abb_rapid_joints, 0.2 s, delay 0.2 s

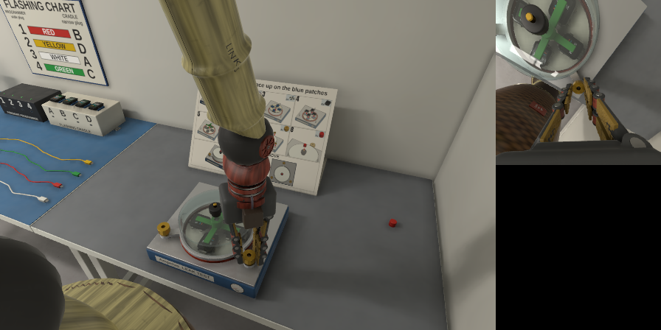R joints 4 -3 44 119 1 19 128, 373 -21 872, -1 0 -100, 74 -68 -1, 25. Torso joints 234. Base. Camera 66 -241 1393, 65 45 -61, 56 -83 -3
MoveAbsJ [3.8,-2.6,44.2,119.5,0.7,19.2,128.2], vmax, fine, tool0;
g_MoveTo 25.0;
Set_torso [233.9];
Set_base [0.0,0.0,0.0];

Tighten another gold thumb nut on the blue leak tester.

MoveAbsJ [3.8,-2.6,44.1,119.5,0.4,19.2,128.5], vmax, fine, tool0;
g_MoveTo 40.0;
